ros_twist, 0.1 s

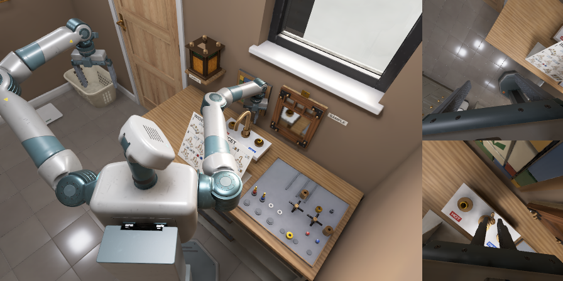R 734 -433 164, 0 0 -100, -11 -99 0, 27. L 605 323 514, 0 0 -100, 0 -100 0, 128. Base. Camera -328 -185 1279, 63 -1 -78, 2 -100 2

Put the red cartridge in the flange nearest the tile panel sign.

right_twist: {linear: {x: 0.003, y: -0.006, z: 0.214}, angular: {x: 0.00, y: 0.00, z: 0.00}}
right_gripper: {position: 0.027}
left_twist: {linear: {x: 0.000, y: 0.000, z: 0.000}, angular: {x: 0.00, y: 0.00, z: 0.00}}
left_gripper: {position: 0.128}
cmd_vel: {linear: {x: 0.000, y: 0.000}, angular: {z: 0.00}}
